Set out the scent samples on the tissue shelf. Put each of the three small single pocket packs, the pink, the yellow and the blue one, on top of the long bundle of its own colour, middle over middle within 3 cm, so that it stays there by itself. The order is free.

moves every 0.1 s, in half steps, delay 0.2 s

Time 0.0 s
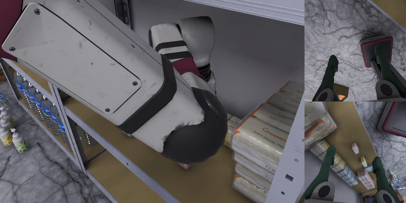C537 R520605364500600500400500502100e510551303 L356605382500600500600500499100e367567325

hold
R497502508504490498500
R497508519509474494500
R494510529512460489500
R491512537514448485500
R489510540514444481500
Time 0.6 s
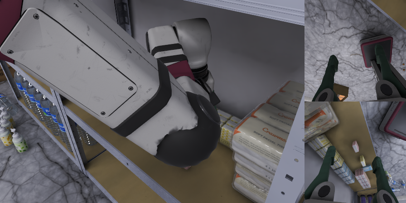C537 R519607368504600505401505484100e506554304 L356605382500600500600500499100e367567325

R489508540512442477500
R487504539509442475500
R485502538507442474500
R484498537505442473500
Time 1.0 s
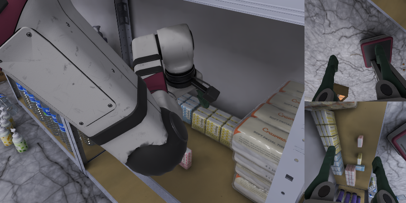C537 R517609377515597518420523444100e497561307 L356605382500600500600500499100e367567325

R483496534503442469500
R480494532501444468500
R478490531500446467500
R478488531496446465500
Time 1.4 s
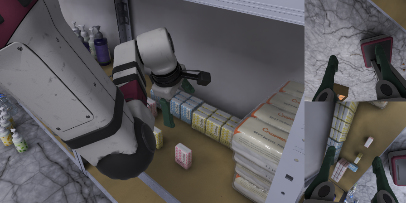C537 R513608385526592530459538417100e486566309 L356605382500600500600500499100e367567325

R476486530495446464500
R475482529493448462500
R473478528490448460500
R471476527488450459500
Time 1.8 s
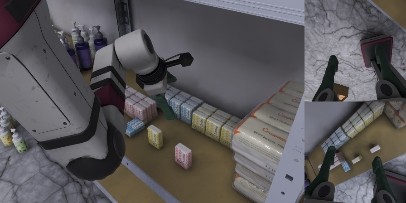C537 R508605392536585539507539408100e475569312 L356605382500600500600500499100e367567325

R471476524486452458500
R472474522485454460500
R473474521486458463500
R475478517487466468500
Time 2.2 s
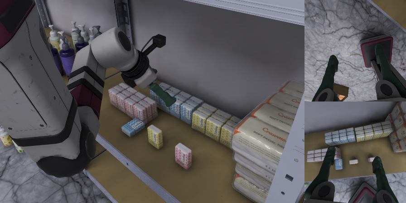C537 R502599397546577545550519416100e464570315 L356606382500600500600500499100e367567325

R478480512488474474500
R486486508492482483500
R495496504497492493500
hold
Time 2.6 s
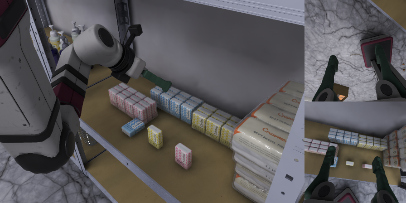C537 R497595400551571549569500428100e457570316 L356606382500600500600500499100e367567325

hold
R500500500
R500502500 L500504500
R500512500e500514500 L500514500e500514500
R500526500e498528499 L500526500e500528500
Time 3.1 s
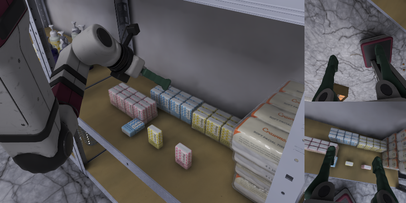C537 R497595401551571549570500428100e457570316 L356606382500600500600500499100e367567325

R500538500e498538499 L500536500e500538500
R500548500e499540497 L500546500e499542497
R500550500e499542497 L500550500e499542497
R500544500e499540497 L500546500e499540497
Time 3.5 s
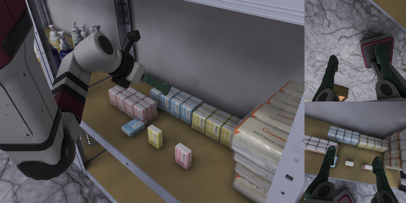C537 R497602401551571549569500428100e457577316 L356613382500600500600500499100e367575325

R500538500e500540500 L500538500e500540500
R500540500e500540500 L500540500e500540500
R500538500e500540500 L500538500e500540500
R500538500e500540500 L498538499e500540500
